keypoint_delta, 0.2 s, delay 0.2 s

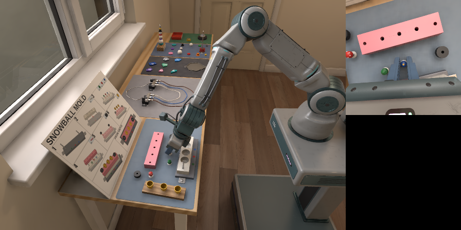R -34 711 626, -39 91 14, 33 0 94, 14. Base. Camera 740, -2 64 76, 100 3 0

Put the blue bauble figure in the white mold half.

R503477501501500503498500495 B500500500
